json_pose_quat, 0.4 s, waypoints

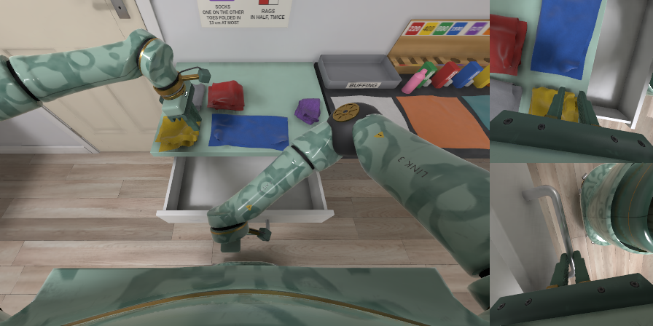R 263 36 674, 5 1 -100, -100 -1 -5, 12. L 549 144 850, 4 -22 -97, -100 4 -5, 25. Base. Head 0 60. Camera 169 0 1272, 50 0 -87, 0 -100 0
{"right": {"position": [0.263, 0.036, 0.674], "rotation": [0.020, -0.711, 0.703, -0.014], "gripper": 0.012}, "left": {"position": [0.549, 0.144, 0.850], "rotation": [0.064, 0.688, -0.717, 0.093], "gripper": 0.025}, "base": [0.000, 0.000, 0.000], "head": [-0.001, 1.052]}

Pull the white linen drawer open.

{"right": {"position": [0.257, 0.036, 0.673], "rotation": [0.018, -0.712, 0.702, -0.013], "gripper": 0.009}, "left": {"position": [0.548, 0.144, 0.850]}, "head": [-0.001, 1.053]}
